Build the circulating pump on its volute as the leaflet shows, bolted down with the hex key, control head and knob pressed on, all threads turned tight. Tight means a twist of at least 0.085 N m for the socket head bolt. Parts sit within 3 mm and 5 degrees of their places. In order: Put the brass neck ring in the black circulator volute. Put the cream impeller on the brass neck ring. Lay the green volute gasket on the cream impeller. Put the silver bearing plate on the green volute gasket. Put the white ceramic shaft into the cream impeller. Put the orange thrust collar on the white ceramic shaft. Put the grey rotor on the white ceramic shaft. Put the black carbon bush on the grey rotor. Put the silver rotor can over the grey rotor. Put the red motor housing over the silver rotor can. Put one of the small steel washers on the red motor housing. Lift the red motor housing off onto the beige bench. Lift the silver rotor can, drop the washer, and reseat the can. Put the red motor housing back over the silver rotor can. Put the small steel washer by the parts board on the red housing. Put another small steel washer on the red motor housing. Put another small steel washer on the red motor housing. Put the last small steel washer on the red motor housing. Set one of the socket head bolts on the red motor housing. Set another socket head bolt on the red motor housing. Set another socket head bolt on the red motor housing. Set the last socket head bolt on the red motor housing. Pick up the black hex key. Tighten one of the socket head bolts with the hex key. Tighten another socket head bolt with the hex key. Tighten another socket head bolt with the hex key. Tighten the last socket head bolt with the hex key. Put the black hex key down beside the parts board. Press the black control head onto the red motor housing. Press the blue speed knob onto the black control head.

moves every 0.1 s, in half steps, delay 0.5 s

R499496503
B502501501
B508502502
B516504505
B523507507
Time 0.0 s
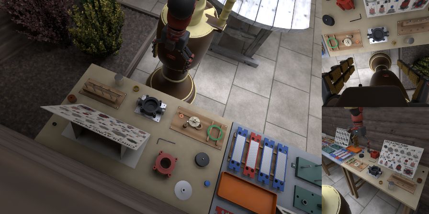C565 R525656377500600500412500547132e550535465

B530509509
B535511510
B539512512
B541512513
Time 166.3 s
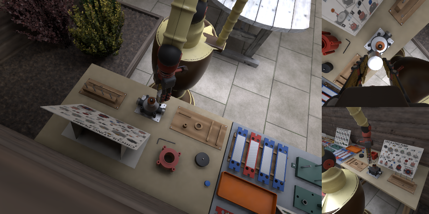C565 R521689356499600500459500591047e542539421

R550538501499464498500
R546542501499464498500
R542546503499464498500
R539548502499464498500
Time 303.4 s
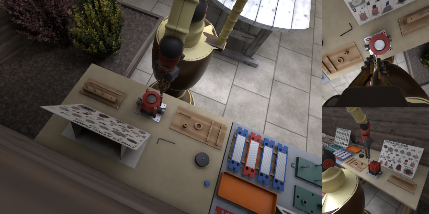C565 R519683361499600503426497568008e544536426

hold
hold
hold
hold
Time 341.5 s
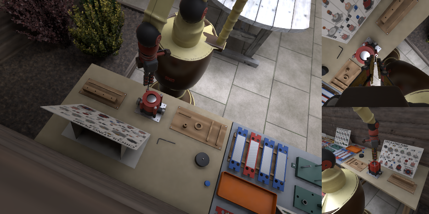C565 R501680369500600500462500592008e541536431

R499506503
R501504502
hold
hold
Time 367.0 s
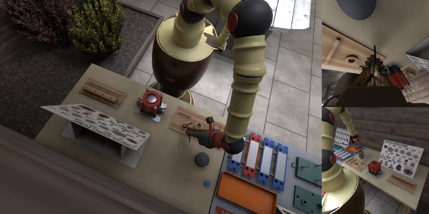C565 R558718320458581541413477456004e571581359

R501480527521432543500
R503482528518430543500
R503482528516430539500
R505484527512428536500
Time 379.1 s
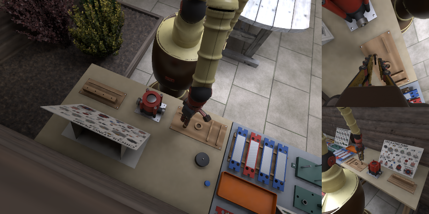C565 R554712334503600499573498568014e551556394

hold
hold
hold
hold
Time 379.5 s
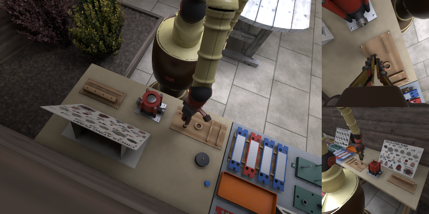C565 R554712334503600499573498568004e551556394

R497482504
R497464504
R495444507500494500500
R492436511500484500500
R483440516500462500500
R476448519501440502500
R472458524503428501500
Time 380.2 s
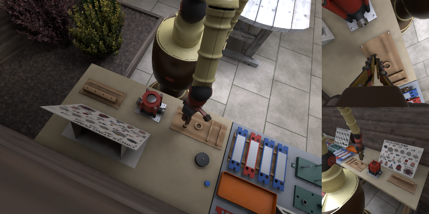C565 R553710334503600498573499568003e551555395

R469462523501424502500
R470466525501422502500
R471468527501420502500
R471468527501422502500
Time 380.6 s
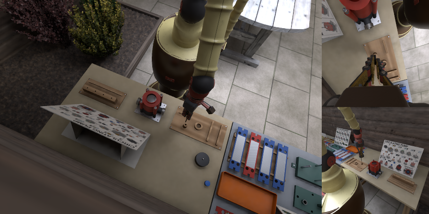C565 R551698336504600498559499581003e550549404

R468470526501422502500
R468472526499422503500
R470472525501420502500
R470474525501420502500
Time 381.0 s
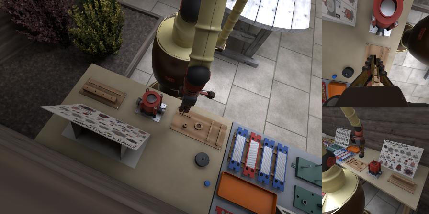C565 R545691341503600501507499600003e548545411

R470476525500422500500
R469478528500422500500
R468476526499422503500
R471478527499420503500
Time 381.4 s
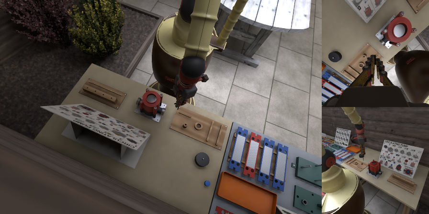C565 R539686346502600502453500588003e547542417

R470478525500420500500
R470480525500422500500
R470482525501422502500
R471482527499422503500
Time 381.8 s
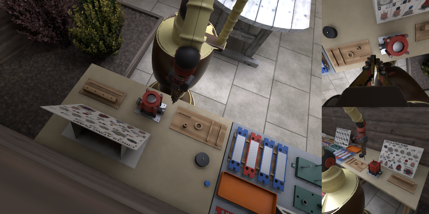C565 R533681351501600502413500549003e547540424

R470484525500422500500
R468484526500420500500
R468486526500420500500
R470488525501422502500
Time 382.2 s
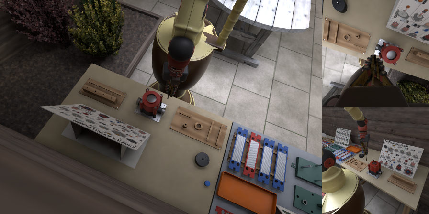C565 R527677355500600501400500494003e547538430

R471490527501422502500
R471492527500420500500
R470492525500420500500
R470496525500422500500
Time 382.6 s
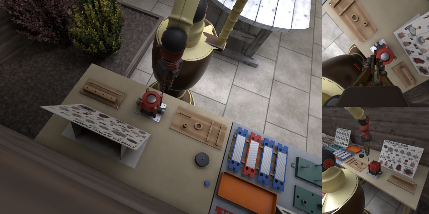C565 R521674360500600500420500440003e547537435

R470498525500422500500
R470504525500422500500
R470506525501424502500
R475510522501434502500
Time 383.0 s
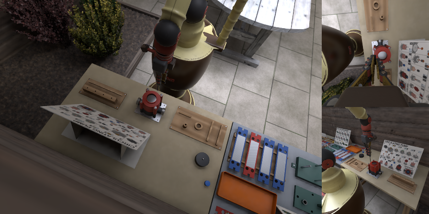C565 R515673365500600500465500406003e548536438

R481512519501446502500
R487510514500464500500
R491508509500478500500
hold
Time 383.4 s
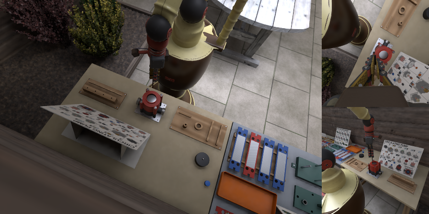C565 R509674370501600500520500402003e547536439

R500498504498496501500
hold
R499496503500500500500
hold
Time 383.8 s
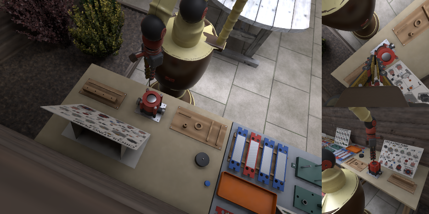C565 R505676373501600500552500414003e546537438

R498498501
hold
hold
hold
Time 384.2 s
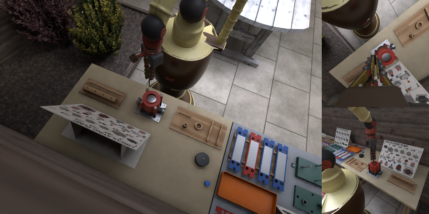C565 R505677373500600500554499416003e546537439

R502498504
hold
hold
hold
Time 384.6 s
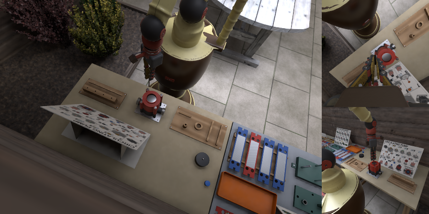C565 R505677373500600500554500416003e546537438

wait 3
R498498501
R497500499
R495504498498500501500
R495506498
R496504500499500503500
R497504499
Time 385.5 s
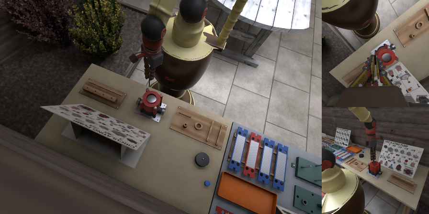C565 R505677373500600500554500416003e546537438

R497506499
R498508501
R498508501
R499506503
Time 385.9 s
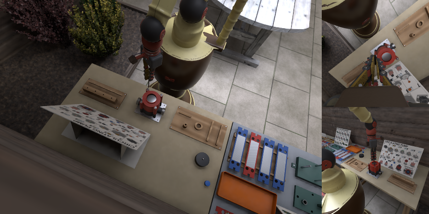C565 R504678372500600500554500416003e545537437

R499498503
hold
hold
hold
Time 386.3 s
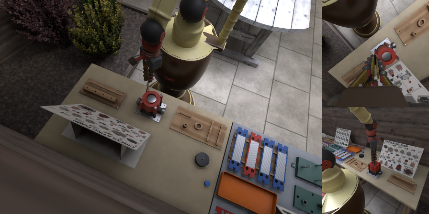C565 R504680372499600500554500416003e544538436

hold
hold
R502496504
hold
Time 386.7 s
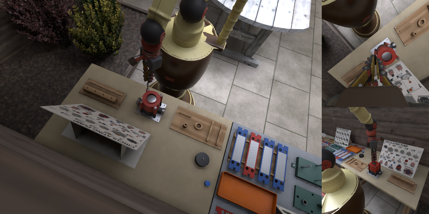C565 R503680371499600499554500416003e544538436

R498494501
R498496501
R498502501
R499508503
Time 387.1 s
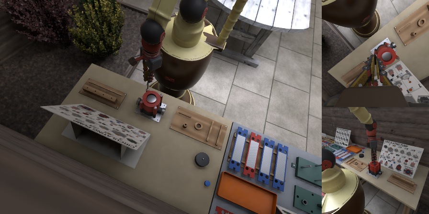C565 R503680372499600499554500416003e544538436

hold
hold
R499502503
R499500503
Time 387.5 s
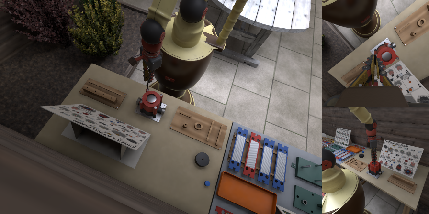C565 R504679371499600500554500416003e545538436

R501500502
hold
hold
R502500504
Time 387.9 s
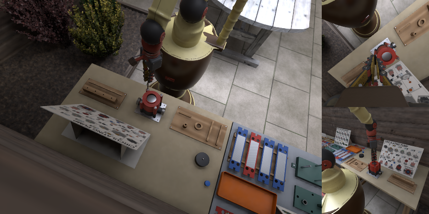C565 R504680371499600500554500416003e544538435

hold
R501500506
R498500505
R497500506
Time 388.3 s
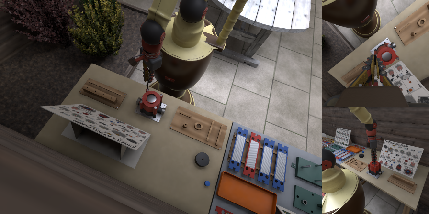C565 R504680371499600500554501416003e544538435

R496500502500500500500
hold
R497500499
R499500498
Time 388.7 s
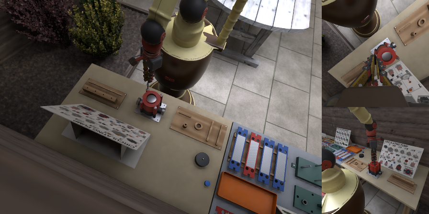C565 R504680372499600499554500416003e545538436

R502500499
R505500502
R505500504
R501500506
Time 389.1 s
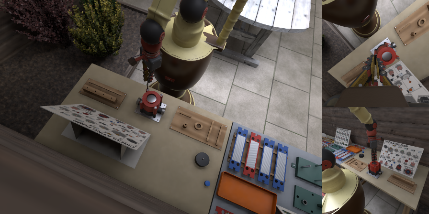C565 R503680372499600499554500416003e544538435

R501502506
R498504505
R497504504
hold
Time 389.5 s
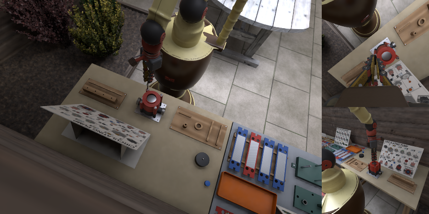C565 R504680371498600499554500416003e544538435

hold
R499504503500532500500
R500504500500566500500
R501504497500594500500
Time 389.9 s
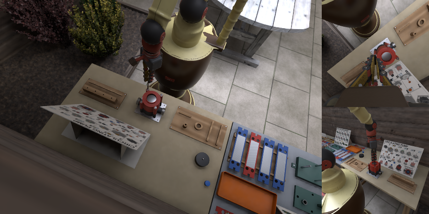C565 R504680371499600499554500416003e544538436

R499504498500612500500
R498504496500622500500
R496504497500624500500
R495504498500624500500
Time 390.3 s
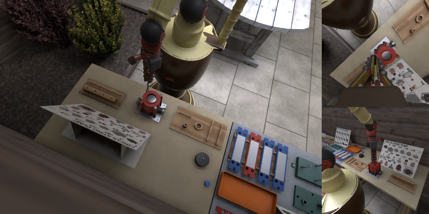C565 R504680371499600499541499409003e544538435

R494504501498624501500
R492504502498624501500
R492504502500624500500
R493504504500626500500
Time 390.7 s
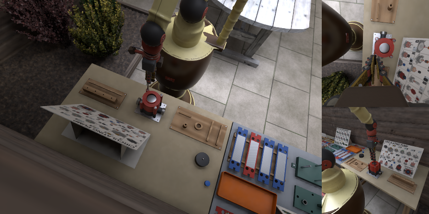C565 R504680370499600500464500407003e544538434

R491504505500626500500
R492504506500624500500
R493504508500624500500
R496504509500624500500
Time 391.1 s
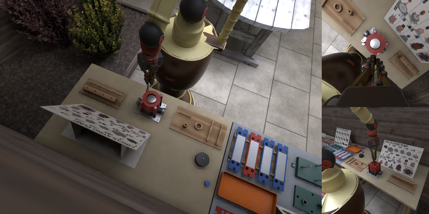C565 R503680369500600500405500469003e543538433

R496504509500624500500
R497504511500624500500
R498504510500624500500
R499504512500624500500
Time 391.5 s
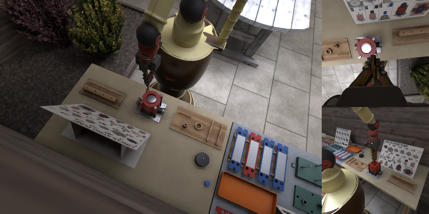C565 R501680369501600501416500554003e542538432

R501504511500626500500
R503504510502626499500
R505504509502624499500
R504504507502624499500
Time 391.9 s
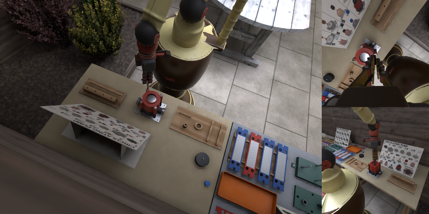C565 R501680370502600500489501599003e542538432

R506504506500622500500e504504503
R506504506500606500500e503504501
R505504504500584500500e502504499
R502504504500550500500
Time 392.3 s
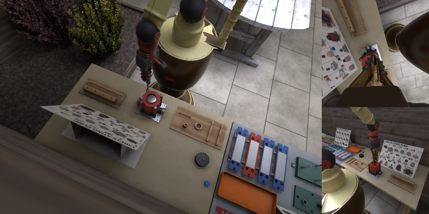C565 R501680371501600499570500571003e543537434

hold
hold
hold
R500494504502494499500
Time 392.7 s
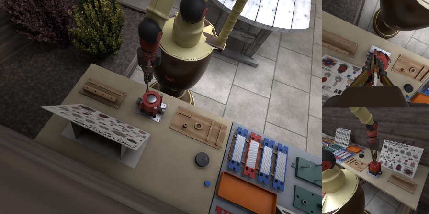C565 R502680372500600498600500499003e544538435

R498488505502484499500
R497488504500460500500
R496492502500434500500
R496496500501408502500
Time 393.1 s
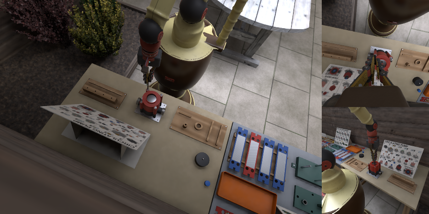C565 R503680372500600498599500485003e544538435

R493498499501390502500
R493498499500380500500
R495496498500378500500
R496496497500378500500
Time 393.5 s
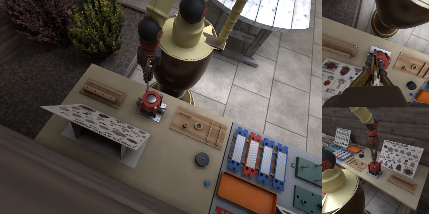C565 R502679372500600499600500505003e544537436

R498498496500380500500
R501500497500380500500
R501498497500378500500
R501498497500378500500
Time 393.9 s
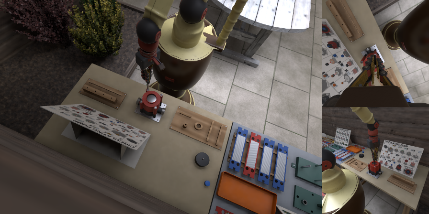C565 R501679372501600500567500575003e543537435

R503498496500378500500
R504498498501378502500
R504496498501378502500
R504498500500378500500
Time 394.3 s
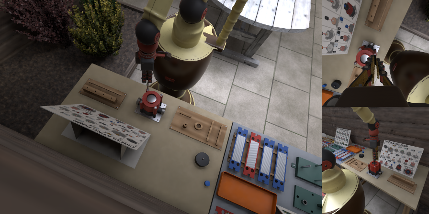C565 R501679371501600500486500599003e543538434

R505498502500378500500
R506498503500378500500
R506498503500380500500
R505498504500380500500
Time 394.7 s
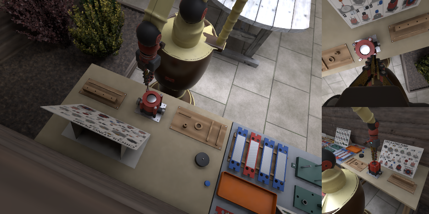C565 R501679370500600501415499552003e542538433

R506498506500378500500
R504498507501378502500
R502498508501378502500
R500498509500378500500
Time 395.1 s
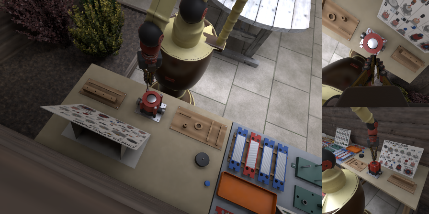C565 R503679369499600501406500467003e543537433

R500498509500382500500
R499498507500396500500
R499498507500418500500
R498504505500452500500
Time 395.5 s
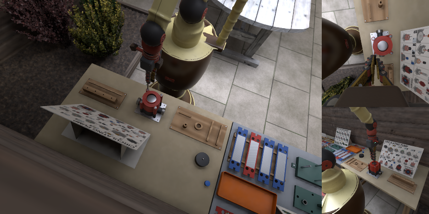C565 R504680370498600500465500407003e544537434

R499508503500482500500
hold
hold
R499502503
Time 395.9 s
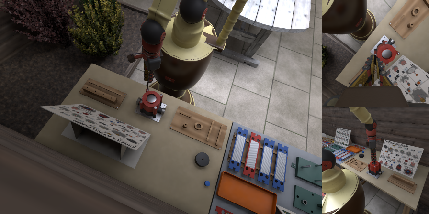C565 R504680371499600499542500409003e544537435

R500498504
hold
R501498502
R502498504
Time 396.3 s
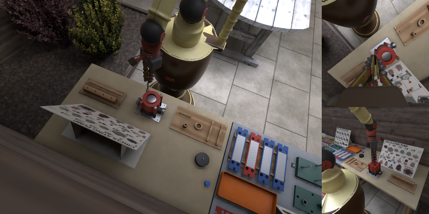C565 R504680371499600499554500416003e544537435

hold
R501498506
R499498507
hold
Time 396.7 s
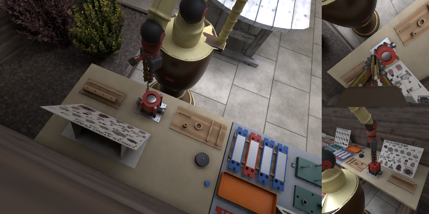C565 R504680371499600499554500416003e544537435

R497498506
R496498502
R496498500
R497498499
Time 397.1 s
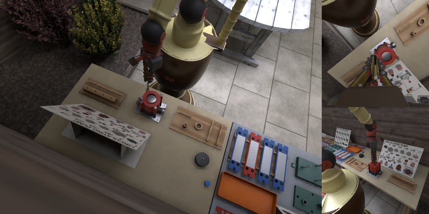C565 R504680371499600498554499416003e544537435

R499498498
R502498499
R503498501
R502498504
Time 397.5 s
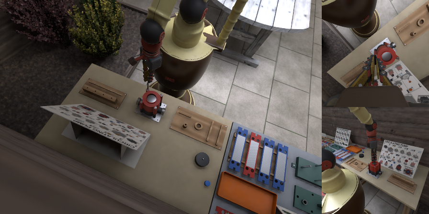C565 R503680372499600499554499416003e544537435

R501498506
R500500504
R499504503
hold
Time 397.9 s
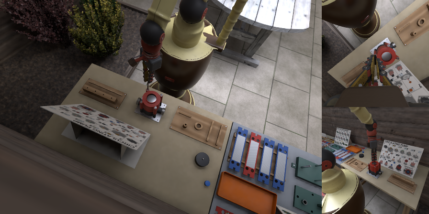C565 R504680371499600500554500416003e544537434

hold
R499504503500530500500
R500504500500564500500
R500504500500596500500
